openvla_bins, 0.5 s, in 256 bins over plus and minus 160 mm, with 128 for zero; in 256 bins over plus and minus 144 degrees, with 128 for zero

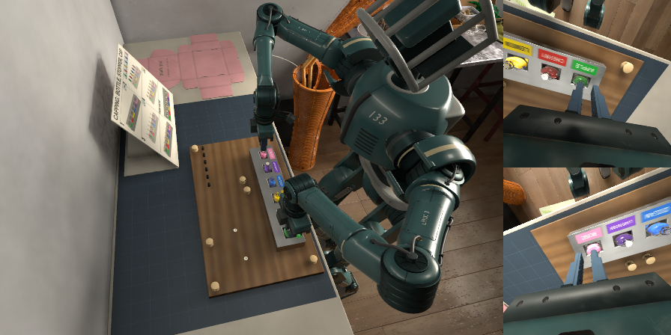R 40 -79 1126, 0 63 78, 11 77 -62, 15. L 111 178 920, -1 62 78, 29 75 -59, 16. Base. Camera 914, 0 -62 -78

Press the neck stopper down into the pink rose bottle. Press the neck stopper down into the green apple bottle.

128 127 126 128 128 128 36 128 127 126 128 128 128 38 128 128 128
